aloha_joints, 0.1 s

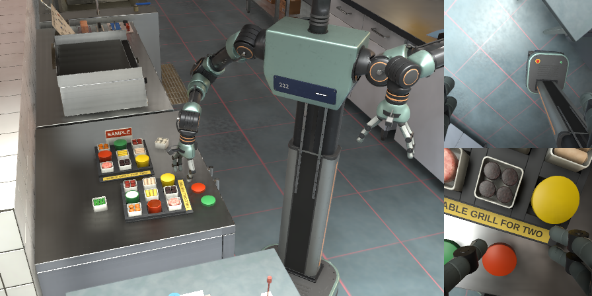R joints -29 47 122 34 -81 141, 307 -389 77, 10 -8 -99, -45 -89 3, 65, tips 0 -41 146, 12 41 147, -12 40 147. L joints 12 121 139 -60 77 -48, 314 326 442, 0 0 -100, 0 -100 0, 126, tips 0 75 145, 12 -74 147, -12 -74 147. Torso joints 890. Base. Camera 1633 475 1226, -74 -39 -55, -47 88 2
[0.217, 2.107, 2.422, -1.041, 1.337, -0.843, 1.00, 0.000, 0.075, 0.145, 0.012, -0.074, 0.147, -0.012, -0.074, 0.147, -0.514, 0.828, 2.128, 0.586, -1.406, 2.458, 0.51, 0.000, -0.041, 0.146, 0.012, 0.041, 0.147, -0.012, 0.040, 0.147, 0.890, 0.000, 0.000, 0.000]

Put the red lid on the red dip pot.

[0.217, 2.106, 2.422, -1.042, 1.337, -0.843, 1.00, 0.000, 0.075, 0.145, 0.012, -0.074, 0.147, -0.012, -0.074, 0.147, -0.498, 0.692, 2.152, 0.561, -1.516, 2.285, 0.52, 0.000, -0.041, 0.146, 0.012, 0.041, 0.147, -0.012, 0.040, 0.147, 0.890, 0.000, 0.000, 0.000]
